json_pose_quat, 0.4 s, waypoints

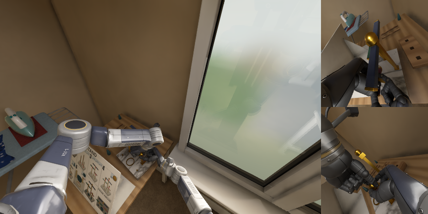R 491 146 870, -5 99 -13, 100 5 0, 8, tips 15 31 124, 15 64 126, 6 44 65, -10 41 57, -21 40 52. L 493 151 876, -2 -7 -100, -21 -98 7, 9, tips 18 -31 124, 15 -64 125, 7 -45 63, -10 -43 56, -22 -42 51. Base. Head 4 39. Camera 119 8 1544, 77 6 -63, 7 -100 0
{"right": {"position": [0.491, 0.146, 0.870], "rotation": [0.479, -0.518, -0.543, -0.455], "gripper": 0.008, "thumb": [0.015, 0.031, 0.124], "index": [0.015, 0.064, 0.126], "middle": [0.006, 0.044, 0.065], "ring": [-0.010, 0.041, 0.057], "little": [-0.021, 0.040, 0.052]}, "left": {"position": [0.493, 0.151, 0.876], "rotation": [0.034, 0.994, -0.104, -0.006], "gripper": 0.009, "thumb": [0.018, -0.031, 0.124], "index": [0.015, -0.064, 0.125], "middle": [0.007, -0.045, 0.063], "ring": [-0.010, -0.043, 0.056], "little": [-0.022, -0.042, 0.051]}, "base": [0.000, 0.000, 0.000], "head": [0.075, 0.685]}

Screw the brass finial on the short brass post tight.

{"right": {"position": [0.491, 0.145, 0.871], "rotation": [0.467, -0.532, -0.527, -0.471], "gripper": 0.000, "thumb": [0.019, 0.058, 0.113], "index": [0.021, 0.035, 0.112], "middle": [0.006, 0.044, 0.063], "ring": [-0.010, 0.043, 0.056], "little": [-0.022, 0.041, 0.051]}, "left": {"position": [0.492, 0.151, 0.876], "rotation": [0.033, 0.991, -0.132, -0.008], "gripper": 0.000, "thumb": [0.017, -0.063, 0.109], "index": [0.022, -0.030, 0.108], "little": [-0.021, -0.042, 0.051]}}
